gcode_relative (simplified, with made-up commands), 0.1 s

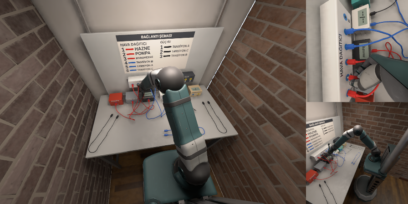R 725 208 201, 78 57 -25, 3 -43 -90, 3, tips 15 33 125, 16 59 126, 7 44 74. Base. Head -7 50. Camera 16 164 811, 64 -8 -77, -12 -99 0

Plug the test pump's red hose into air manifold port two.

G91 G1 X0.0 Y0.0 Z0.0 A0.0 B0.0 C0.0 S0.5
M100 (thumb) 1.0 3.7 -1.1
M100 (index) 1.2 -4.3 -1.8
